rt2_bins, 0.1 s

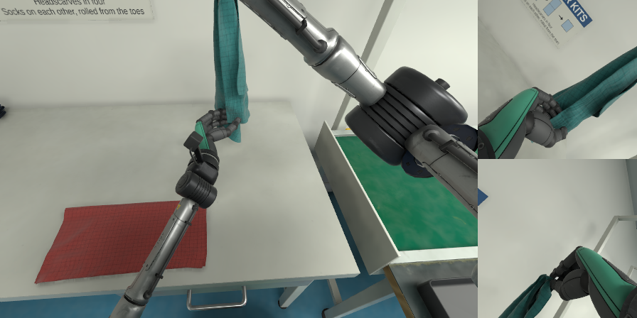R 593 -43 1300, 72 -33 -62, 56 -25 79, 0, tips 15 38 124, 22 51 126, 2 48 126, -13 47 121, -28 49 109. L 581 -35 986, 65 -76 1, -76 -65 0, 26, tips 15 -26 125, 21 -67 125, 4 -67 125, -12 -68 122, -28 -70 109. Base. Head -6 41. Camera 128 -8 1319, 68 -7 -73, -10 -100 1

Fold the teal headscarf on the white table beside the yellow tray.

0 128 128 128 128 128 128 255 128 128 128 128 128 128 128 128 128 128 128 128 128 128 128 129 127 128 128 128 125 184 128 128 128 128 128 128 128 128 128 128 128 128 128 128 128 128 128 128 128 128
